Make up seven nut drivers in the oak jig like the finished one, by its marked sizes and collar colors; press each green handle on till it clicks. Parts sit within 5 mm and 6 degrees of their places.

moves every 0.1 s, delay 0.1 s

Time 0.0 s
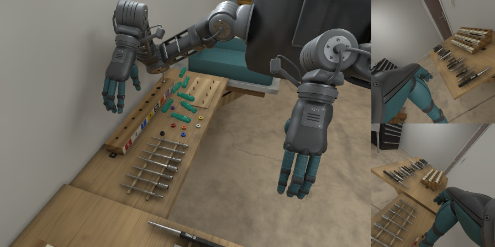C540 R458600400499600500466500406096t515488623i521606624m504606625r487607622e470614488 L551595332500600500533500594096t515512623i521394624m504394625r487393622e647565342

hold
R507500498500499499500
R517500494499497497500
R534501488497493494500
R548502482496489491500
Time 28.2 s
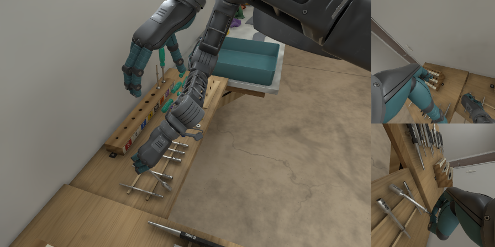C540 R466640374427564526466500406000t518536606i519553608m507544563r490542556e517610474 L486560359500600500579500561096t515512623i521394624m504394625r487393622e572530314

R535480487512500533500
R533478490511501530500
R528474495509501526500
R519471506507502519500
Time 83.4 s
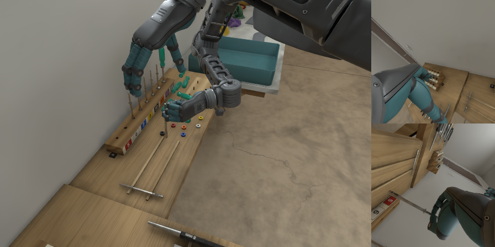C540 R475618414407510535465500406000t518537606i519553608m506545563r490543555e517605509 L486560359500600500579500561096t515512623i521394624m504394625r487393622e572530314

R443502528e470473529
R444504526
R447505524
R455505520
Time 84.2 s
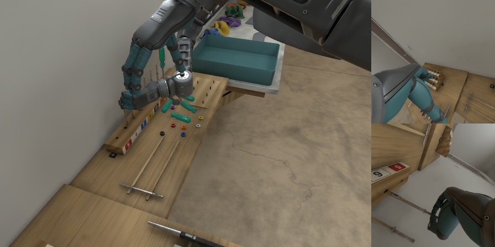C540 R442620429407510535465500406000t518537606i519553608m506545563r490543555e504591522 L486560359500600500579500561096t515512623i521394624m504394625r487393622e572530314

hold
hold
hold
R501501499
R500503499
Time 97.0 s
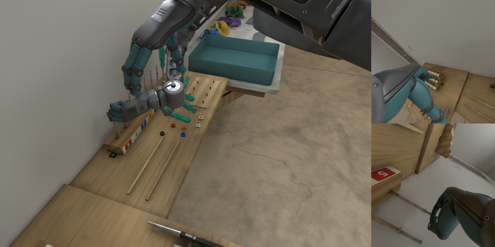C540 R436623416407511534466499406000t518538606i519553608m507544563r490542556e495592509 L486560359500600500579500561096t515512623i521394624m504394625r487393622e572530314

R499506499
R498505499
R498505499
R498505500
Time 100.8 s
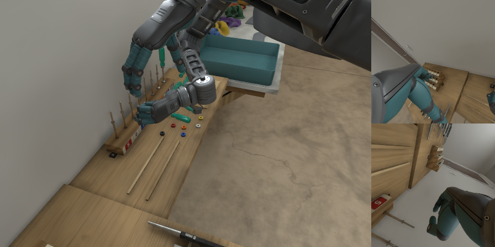C540 R466615403407522531469500405005t517533606i518562608m506543574r490540566e503601500 L486560359500600500579500561096t515512623i521394624m504394625r487393622e572530314

R531492488499500497500
R517499494500500499500
R507501497
hold
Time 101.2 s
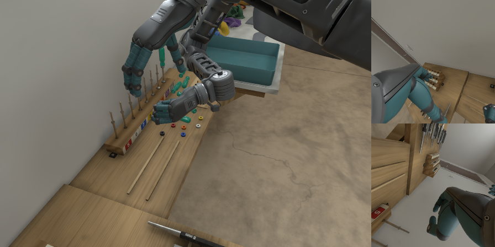C540 R475613400408524530469500405005t517533606i518562608m506543574r490540566e506604496 L486560359500600500579500561096t515512623i521394624m504394625r487393622e572530314

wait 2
B499499498
B495496488
B487492471
B478486453
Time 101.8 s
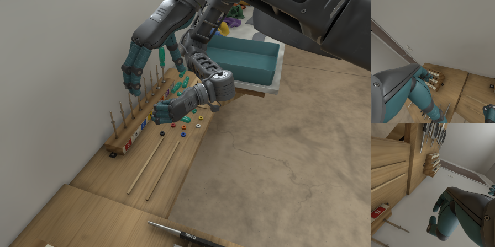C540 R474613403408524532467500406005t517533606i518562608m506543574r490540566e509604501 L484559362500600500580500560096t515512623i521394624m504394625r487393622e569530317

B473481440
B471479435
B474479439
B480482451
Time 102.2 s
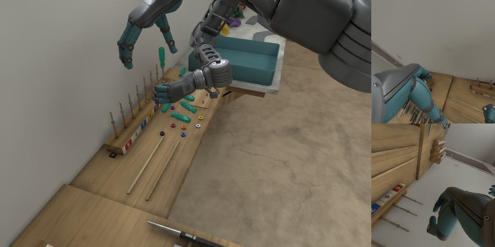C540 R475613435415524546452500412005t517533606i518562608m506543574r490540566e525604526 L478560392500600500589500546096t515512623i521394624m504394625r487393622e553530335

B488488469
hold
hold
hold
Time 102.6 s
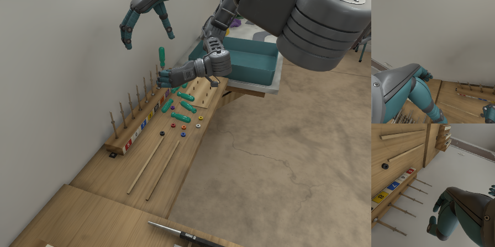C540 R476613450418524553446500416005t517533606i518562608m506543574r490540566e531604534 L476560407500600500592500539096t515512623i521394624m504394625r487393622e548530342

hold
hold
hold
hold
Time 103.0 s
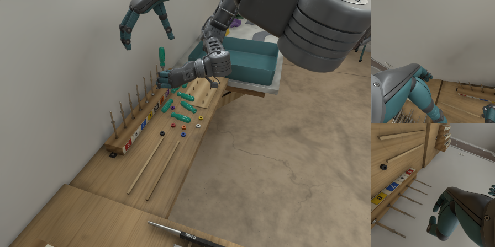C540 R476613449418524553446500416005t517533606i518562608m506543574r490540566e531604534 L476560406500600500592500539096t515512623i521394624m504394625r487393622e548530341

Rt500498503i499503504
Rt500488512i497514514
Rt500472518i497531517
Rt500465514i497536511
Rt498467505i500529502
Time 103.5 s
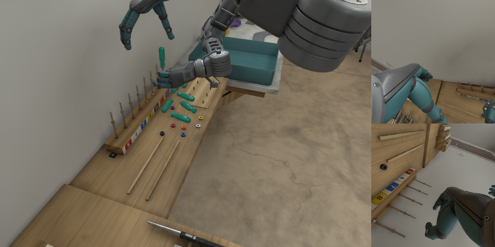C540 R476613449418524553446500416044t517508624i514591625m506544574r490540566e531604534 L476560407500600500592500539096t515512623i521394624m504394625r487393622e548530342

hold
hold
Rt499496499
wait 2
R501504503499499499500t500506501i500497501
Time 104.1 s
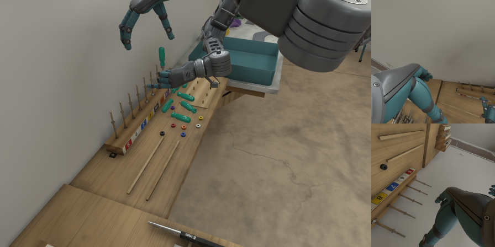C540 R476613449418524553446500416072t515488623i515606624m506544574r490540566e531604534 L476560407500600500592500539096t515512623i521394624m504394625r487393622e548530342

R503507506499498498500t500517502i500489502
R504509508499497498500t500517501i500489501
R503509508499497498500t500513500i500486500
R504512510498496497500t500511500i500489500
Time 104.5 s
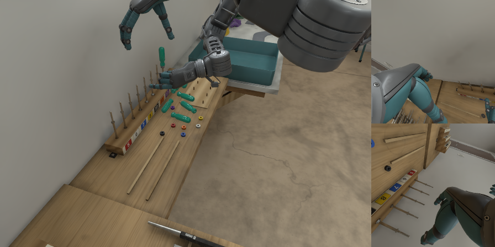C540 R477616451417526550448500414051t515503624i515595625m506544574r490540566e532603538 L476560407500600500592500539096t515512623i521394624m504394625r487393622e548530342

R505515512498495496500t500515500i500487500
R506517515497493494500t500517500i500487500
R506519516497492493500i500488500
R506520517497491493500t500509500i500488500
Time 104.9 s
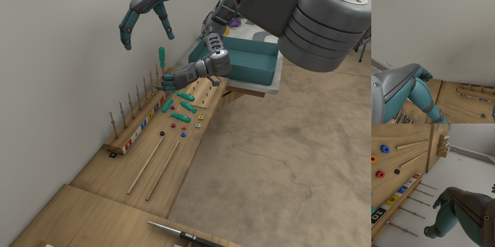C540 R479622456416534542455500411026t515520624i515579625m506544574r490540566e533598549 L476560406500600500592500539096t515512623i521394624m504394625r487393622e548530342

R507521516497491493500t500503500
R506520516497491492500t500502499i500496499m500500499r500500499
R506520516497491492500t500502500i500496500m501500500r499500500
R505520516497491492500t500502500i500497500r500500499
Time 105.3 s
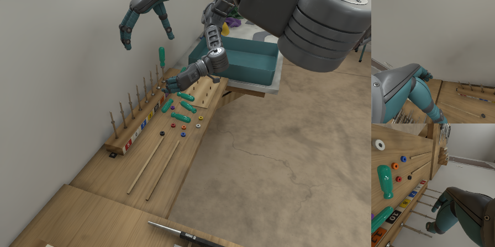C540 R481631462415544530467501406016t515526624i515570625m506544574r490540566e533589560 L476560407500600500592500539096t515512623i521394624m504394625r487393622e548530342

R506521515498491492500t500505499i500493499m500500498r500500498
R505521515498492492500t500501500i500499500m499500500r501500500
R505521514498492493500t500505499i500496499m499500499
R504521513499492493500t500499500i500501500m500500501
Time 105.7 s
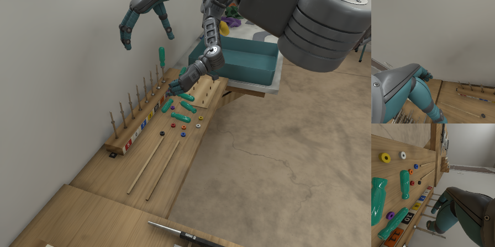C540 R483639467417553519478500402011t515529624i515565625m506543573r490540565e532581568 L476560407500600500592500539096t515512623i521394624m504394625r487393622e548530342

R504521512499493493500t500504499i500495499m500500499r500500499
R503519510499494494500t500499500i500501500m500500501r499500500e496487507
R503518509499495495500t500504500i500496500m500500499r499500499e496490505
R502514506499496497500t500497501i500503501m500500502r500500501
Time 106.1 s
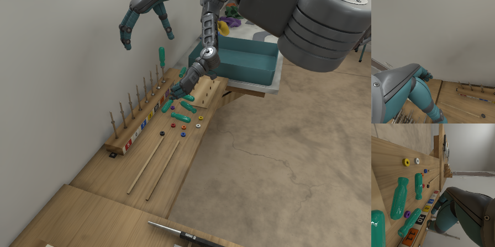C540 R485648471421560510488501401008t515531623i516564624m506543573r490540565e531575571 L476560407500600500592500539096t515512623i521394624m504394625r487393622e548530342

R501511504500497498500m500500501
R502510502500498498500
R500509502i499501500
R500506501
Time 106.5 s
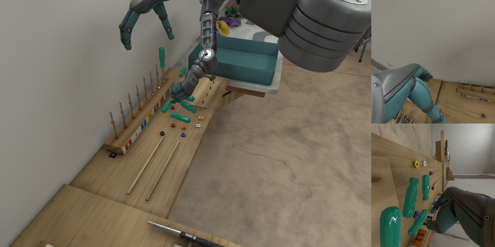C540 R485652473423563507491501400011t515528624i516566625m506543574r490540566e531575572 L476560407500600500592500539096t515512623i521394624m504394625r487393622e548530342

hold
R500500500
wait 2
R500503500
R500507500
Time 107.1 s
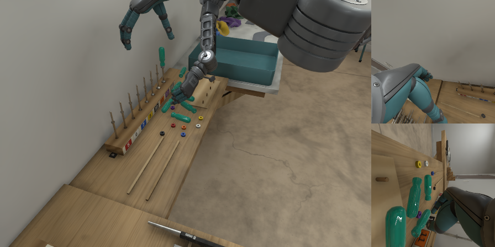C540 R485653473423563507491500400012t515528624i515566625m506543574r490540566e532575572 L476560407500600500592500539096t515512623i521394624m504394625r487393622e548530342

R500511500500499500500
R500513500
R500515500
R501515500500500499500
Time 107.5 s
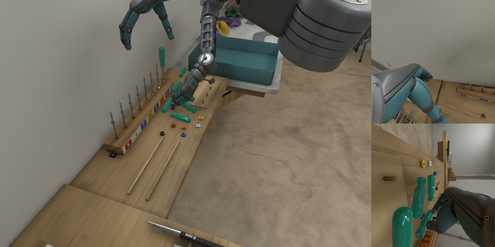C540 R485657473423563506492501400012t515528624i515566625m506543574r490540566e532577571 L476560407500600500592500539096t515512623i521394624m504394625r487393622e548530342

R501512500
R500508500
hold
R500502500
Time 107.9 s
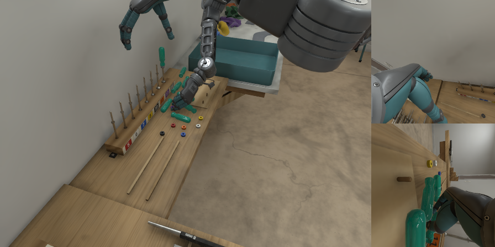C540 R485662473423564506492501400012t515528624i515566625m506543574r490540566e533580569 L476560407500600500592500539096t515512623i521394624m504394625r487393622e548530342

hold
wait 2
Rt500505500i500496500
hold
hold
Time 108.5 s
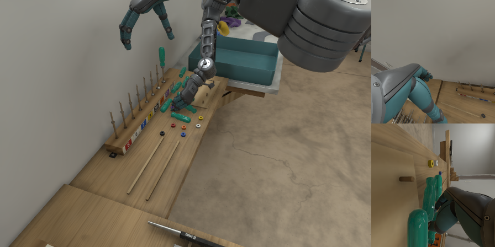C540 R486662473423564506492501400010t514530624i515565625m506543574r490540566e533580569 L476560407500600500592500539096t515512623i521394624m504394625r487393622e548530342

Rt501504500i501495500
Rt501501499i501497499
Rt501505498i501494498m500500498r500500498
Ri501494498m500500497r500500497
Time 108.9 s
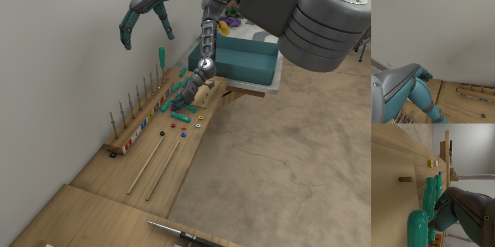C540 R485662473423564506492500400007t515532624i515563626m506543574r490540566e533580569 L476560407500600500592500539096t515512623i521394624m504394625r487393622e548530342

Ri501494499m500500497
Rt500505499m500500497r500500497
Rm500500497r500500497
Rm500500497
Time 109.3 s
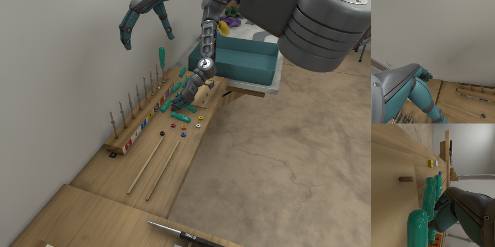C540 R486662473423564506492500400006t515532624i515562626m506544570r490540562e534580569 L476560407500600500592500539096t515512623i521394624m504394625r487393622e548530342

R500499500m500500497r500501498
R502490498
R504478494500502500500t501504499
R507460490500508501500i500496499
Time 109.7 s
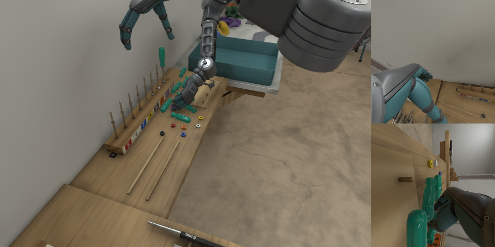C540 R486660473423564506492501400006t515532624i516562626m506544567r490541560e533579570 L476560407500600500592500539096t515512623i521394624m504394625r487393622e548530342

R508447487500516501500
R505439492500522500500m500500501r500500501e498506494
R498439501500524500500
R489443515500526500500
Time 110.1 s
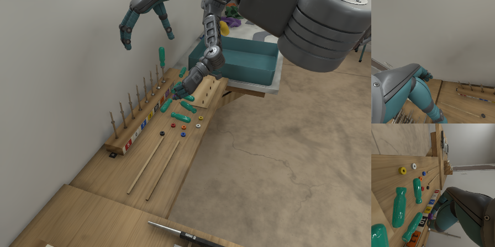C540 R489639470427564523470500405006t515532624i515562626m506544567r490541560e532580568 L476560406500600500592500539096t515512623i521394624m504394625r487393622e548530342

R482450525500527500500
R473461534500527501500t500505499i500495498
R466472541501526501500i501494498m500500499r500500499
R463486545501524501500
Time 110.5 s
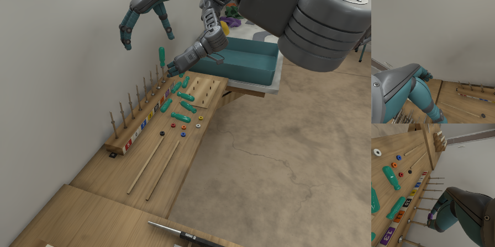C540 R481621481439564547438499421006t515532624i515562625m506544568r490541560e530579568 L476560407500600500592500539096t515512623i521394624m504394625r487393622e548530342

R465496544500520500500t501506499i501495499
R472503535500513500500e494481510
R481505524500506500500t501505499i501496499
R490504511500502501500t500504499i500496499
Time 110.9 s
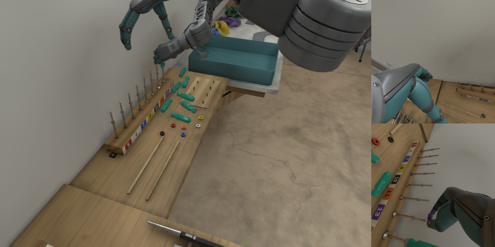C540 R469619498452564560421499438006t515532624i516562625m507544567r490541560e528571572 L476560407500600500592500539096t515512623i521394624m504394625r487393622e548530342

hold
Rm500500501r500500501
hold
hold
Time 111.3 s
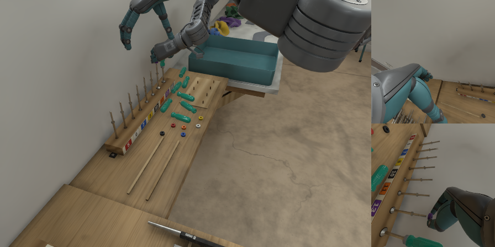C540 R468620499452564561421499439006t515532624i515562625m507544568r490541560e528571573 L476560407500600500592500539096t515512623i521394624m504394625r487393622e548530342

R500503500
R500505501
R501507501
R501506500
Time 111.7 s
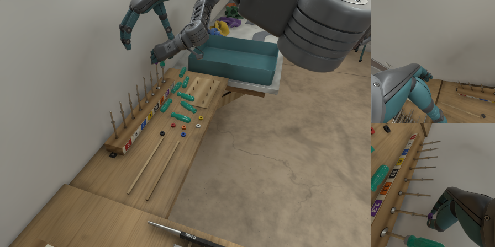C540 R468621500452564561421499439006t515532624i515562625m507544568r490541560e529571573 L476560407500600500592500539096t515512623i521394624m504394625r487393622e548530342

R500506499
R500506500
R500507500501500500500
R500509500
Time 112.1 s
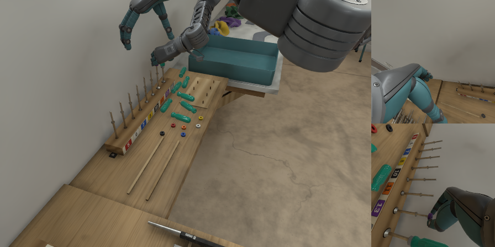C540 R468624500452563561421499439006t515532624i515562625m507544568r490541560e529573572 L476560407500600500592500539096t515512623i521394624m504394625r487393622e548530342

R500512499
R500515500
R500516500
R500516500
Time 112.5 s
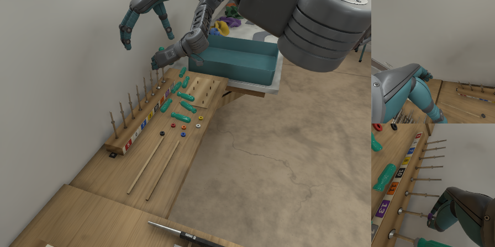C540 R468629499452563561421499439006t515532624i515562625m507544568r490541560e530575571 L476560407500600500592500539096t515512623i521394624m504394625r487393622e548530342

R500512500
R500508500
R500504500
hold
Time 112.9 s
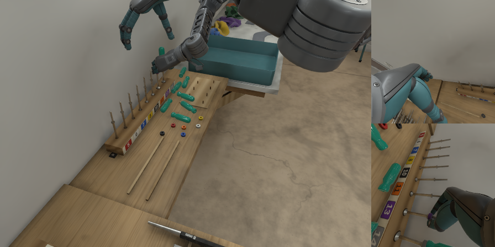C540 R468633499452563561421499439006t515532624i515562625m507544568r490541560e531577570 L476560407500600500592500539096t515512623i521394624m504394625r487393622e548530342

hold
hold
Rt500502500i500498500
Rt501500500i500499500
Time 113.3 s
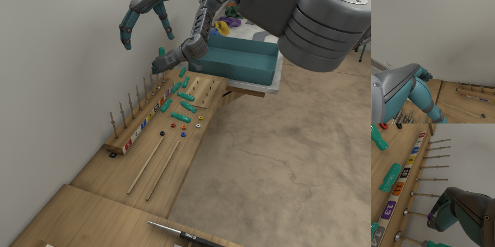C540 R468633499452563561421499439006t514532624i515563626m507544568r490541560e531577570 L476560407500600500592500539096t515512623i521394624m504394625r487393622e548530342

Rt500498500i500502500
Rt500496500i500504500
Rt500493500i500506500m500500502r500500501
Rm500499503r500499503
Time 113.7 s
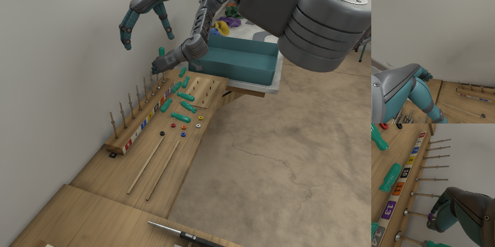C540 R468633499452563561421499439012t514528624i515566626m507544568r490541561e531577570 L476560407500600500592500539096t515512623i521394624m504394625r487393622e548530342

Rt501497500m500500505r500499504
Rm500499503r500499504
Rm500500502
Rm500501502
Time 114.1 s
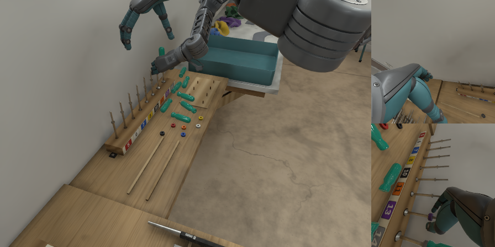C540 R468633499452563561421499439016t515525624i515569626m507543573r490540565e531577570 L476560407500600500592500539096t515512623i521394624m504394625r487393622e548530342

hold
Rr500500501
R503498496
R509495487
R518495473
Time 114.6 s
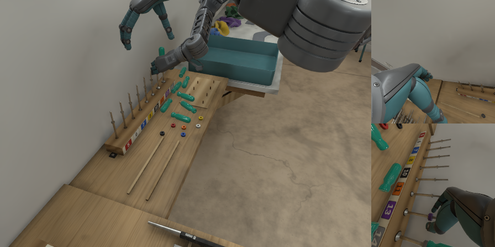C540 R469632498452563561421499439017t515525624i515569626m507544574r490540566e531579569 L476560407500600500592500539096t515512623i521394624m504394625r487393622e548530342

R525497457
R530502447500499500500e505544458
R530507443e505543451
R529512443501498500500e506539449
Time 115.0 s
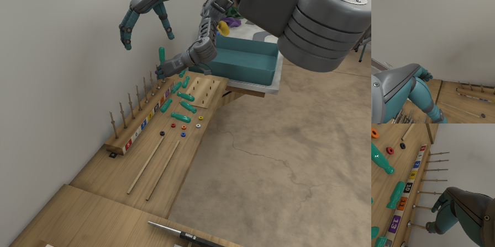C540 R479632481452563561421499438017t515525624i515569626m507544574r490540566e533594554 L476560407500600500592500539096t515512623i521394624m504394625r487393622e548530342

R528517443e509535447
R527520444e510530448
R525523445499499500500e511524449
R524527448499498499500e511519452
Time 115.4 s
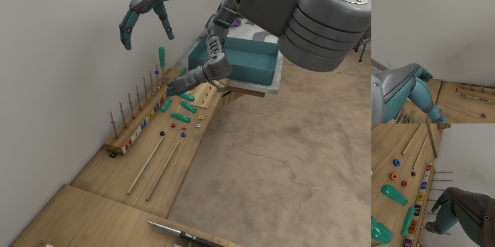C540 R489639459451562561422500437017t515525624i515569626m507544574r490540566e537607533 L476560407500600500592500539096t515512623i521394624m504394625r487393622e548530342

R522530452
R517529462
R511525476500499500500
R505518489
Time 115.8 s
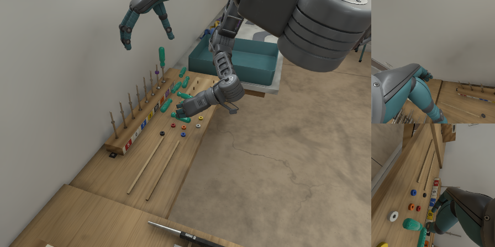C540 R497650441450563560423500436017t515525624i515569626m507544574r490540566e541611518 L476560406500600500592500539096t515512623i521394624m504394625r487393622e548530342

hold
R500502499
hold
hold
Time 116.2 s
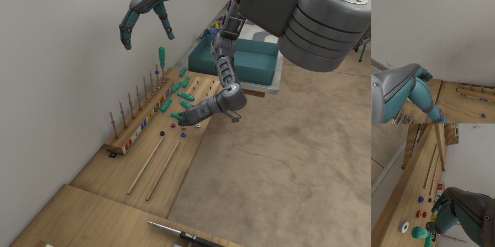C540 R498653439450563559424500436017t515525624i515569626m507544574r490540566e542612517 L476560407500600500592500539096t515512623i521394624m504394625r487393622e548530342

R500503500
R500507500
R500511500
R500513500499500500500
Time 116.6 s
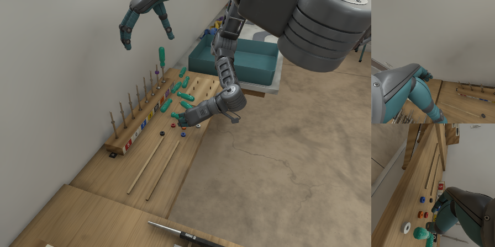C540 R498656439450563559423500436017t515525624i515569626m507544574r490540566e542612516 L476560407500600500592500539096t515512623i521394624m504394625r487393622e548530342

R500514500
R500514500
R500511500
R500508500
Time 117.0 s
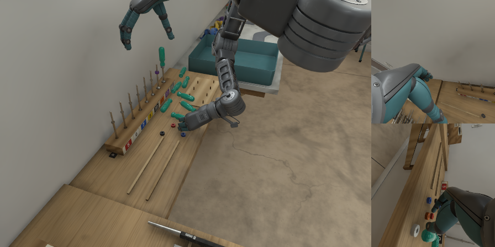C540 R498661439450563559423499436017t515525624i515569626m507544574r490540566e543612516 L476560407500600500592500539096t515512623i521394624m504394625r487393622e548530342

R500504500
R500502500
hold
Ri500499500
Ri500499499
Rt500505500i500493500
Ri500494500
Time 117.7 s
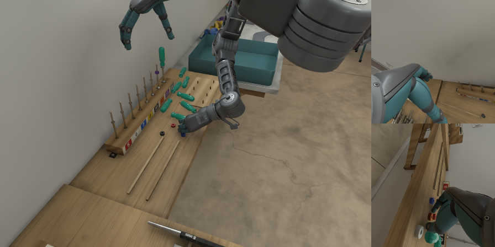C540 R498662439450563559424499436017t515525624i515569626m507544574r490540566e543612516 L476560407500600500592500539096t515512623i521394624m504394625r487393622e548530342

Rt501505500
Rt501505500i501493500
Rt501504500i501493500
Rt501505500i501493500
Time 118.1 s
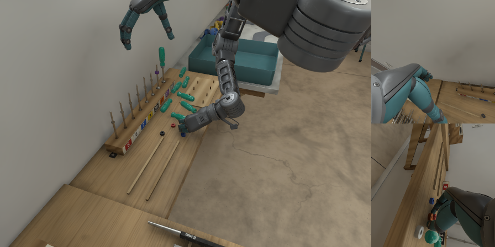C540 R498662439450563559424499436008t515530625i515563626m507544574r490540566e543612516 L476560407500600500592500539096t515512623i521394624m504394625r487393622e548530342

Rt501503499i501495498
Rt501506498i502492497m500500497r500500498
Rr500500497
Ri501493498m500500497
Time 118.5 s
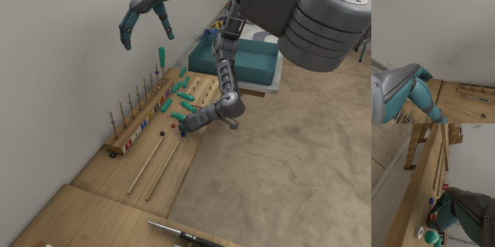C540 R498662439450563559424499436007t515531624i516561626m507544573r490540565e543612516 L476560407500600500592500539096t515512623i521394624m504394625r487393622e548530342

Rm500500497r500500497
Rm500500497r500500497
Rm500500497
R500499500m500500497r500501498
